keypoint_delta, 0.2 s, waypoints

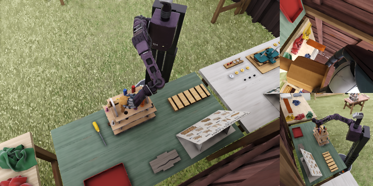R -65 852 436, -92 36 17, -17 3 -98, 33, tips 13 7 104, 13 68 105, 5 38 52, -8 36 47, -18 35 42. Base. Camera 1300, 1 87 50, 100 -1 0

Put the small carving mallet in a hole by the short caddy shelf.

R499499500498502483504502514t501516498i501485498m500500500r500499501l501499501 B490513479
